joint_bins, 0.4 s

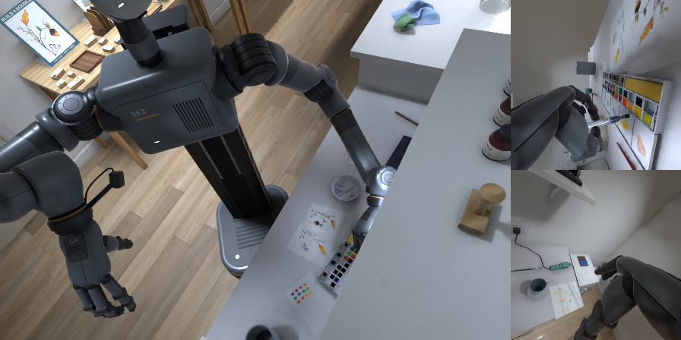R joints 76 69 -42 116 -107 94 -121, 494 -107 1258, 0 0 -100, 100 0 0, 96, tips 17 -13 122, 29 106 123, 6 107 125, -18 107 121. L joints -24 39 -2 77 -47 41 12, 432 423 802, 74 13 -66, -30 94 -15, 1, tips 17 -33 108, 25 -57 109, 6 -44 69, -13 -41 62. Torso joints 756. Base. Camera 710 230 1796, -56 -9 -82, 17 96 -22

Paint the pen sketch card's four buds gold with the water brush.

128 128 128 128 128 128 128 255 128 128 128 128 128 128 128 128 128 128 128 128 129 128 126 129 127 126 129 1 128 128 128 128 128 128 128 128 128 128 128 128 128 128 128 128
